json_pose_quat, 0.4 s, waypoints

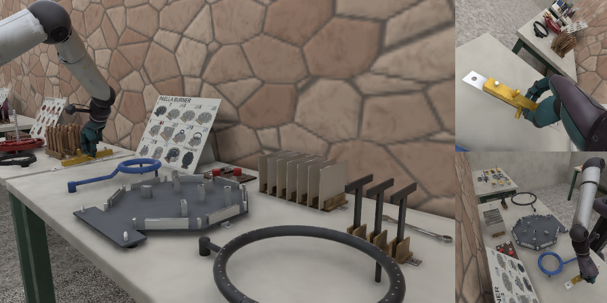R 571 280 911, 0 0 -100, 1 100 0, 18, tips 15 31 124, 24 64 125, 6 65 125, -10 43 56, -22 42 51. Base. Camera 54 -980 1189, 67 71 -22, 73 -69 -2
{"arm": {"position": [0.571, 0.280, 0.911], "rotation": [0.000, 0.005, 1.000, 0.000], "gripper": 0.018, "thumb": [0.015, 0.031, 0.124], "index": [0.024, 0.064, 0.125], "middle": [0.006, 0.065, 0.125], "ring": [-0.010, 0.043, 0.056], "little": [-0.022, 0.042, 0.051]}, "base": [0.000, 0.000, 0.000]}

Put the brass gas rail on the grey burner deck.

{"arm": {"position": [0.571, 0.280, 1.020], "rotation": [-0.001, 0.005, 1.000, 0.000], "gripper": 0.004, "thumb": [0.017, 0.055, 0.114], "index": [0.022, 0.051, 0.120], "middle": [0.006, 0.053, 0.120], "ring": [-0.010, 0.044, 0.056], "little": [-0.021, 0.041, 0.052]}}
